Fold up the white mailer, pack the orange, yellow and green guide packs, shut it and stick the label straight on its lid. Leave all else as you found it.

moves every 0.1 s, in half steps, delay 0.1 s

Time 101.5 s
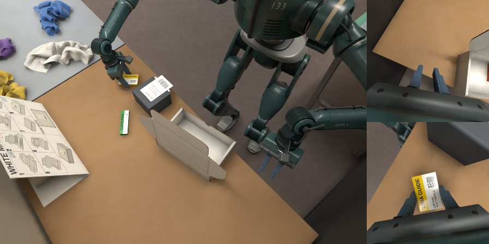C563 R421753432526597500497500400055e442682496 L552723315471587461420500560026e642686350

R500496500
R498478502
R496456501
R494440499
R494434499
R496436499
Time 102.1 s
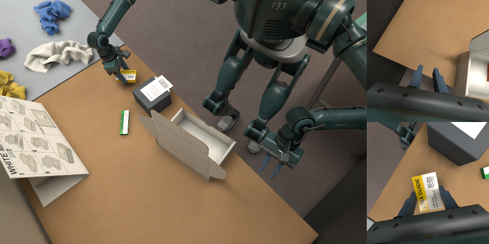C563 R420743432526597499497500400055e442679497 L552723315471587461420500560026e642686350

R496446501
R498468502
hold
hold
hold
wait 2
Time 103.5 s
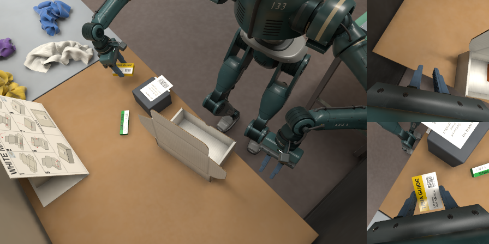C563 R421733431526597498492500400055e442676498 L552723315471587461420500560026e642686350

R563426436500562498500
R576438429500562498500
R583450424500560498500
R590462421500558498500
R592472420500556498500e499486451
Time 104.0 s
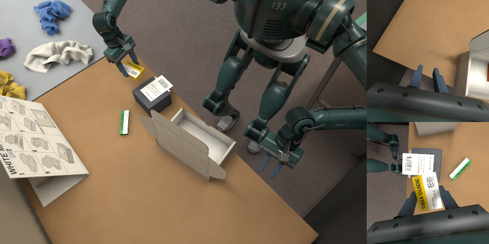C563 R437715414521597485442500418055e441670495 L552723315471587461420500560026e642686350

R594482420500552498500e501486441
R594490420500552498500e504482436
R594498420500552498500
R594502420500550500500
R594508420500550500500
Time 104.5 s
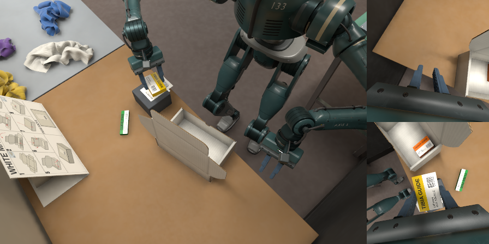C563 R462711393512597477411500455055e442666478 L552723315471587461420500560026e642686350

R594512420498550498500
R590518419498552498500
R591524417500552500500e552490394
R587528416500552500500
R583530416500554500500
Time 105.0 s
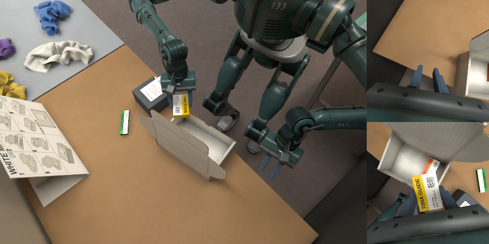C563 R486715371500597474400500499055e451664451 L552723315471587461420501560026e642686350

R579540415500558498500
R575546414498558500500
R559558422498556500500
R543570433500550500500
R521586453500532500500e570542460
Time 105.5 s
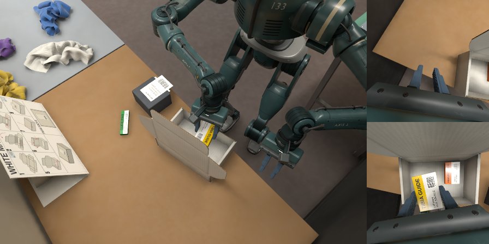C563 R507728347487597478414500551055e480671422 L552723315471587461420500560026e642686350

R503594472e540544483
R492586486498502500500
R491574494
R494552497
R498536500500500500510
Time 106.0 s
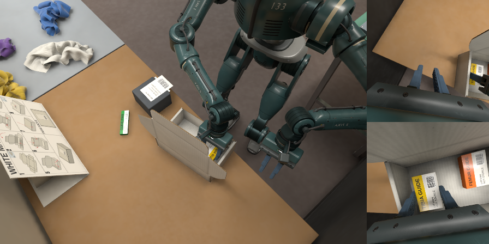C563 R509747341485597479419500559055e486680420 L552723315471587461420500560026e642686350

hold
R498506502
hold
hold
hold
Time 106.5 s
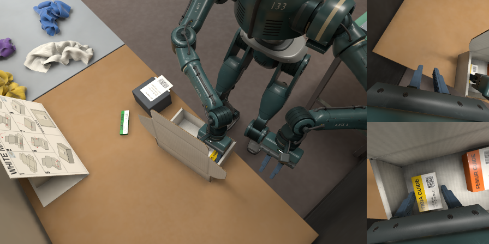C563 R508752341485597479419500559065e487683420 L552723315471587461420500560026e642686350

R502468502
R503434505
R503408507e481448503
R500404512500498500500e477442506
R477408524500488500500 Le502500500
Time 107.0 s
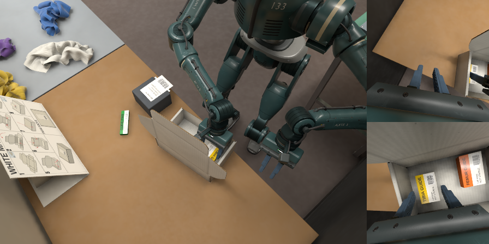C563 R509741342485597479419500559065e484677420 L552723315471587461420500560026e642686350

R452420542500478500500
R429432556498472500500
R419446564498472500494
R413452565500474500500
R409456564500476500492
